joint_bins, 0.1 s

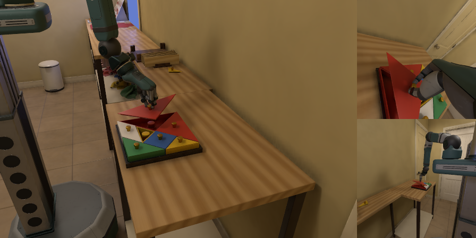R joints 44 62 112 -34 12, 451 -346 113, 13 4 -99, 60 -80 5, 4, tips 15 34 124, 16 60 125, 7 45 63. Torso joints 908. Base. Camera 255 -1203 532, 30 82 -48, 94 -34 -1

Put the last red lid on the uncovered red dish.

128 131 126 128 130 0 128 128 128 128 128 128 128 128 128 128 128 128 128
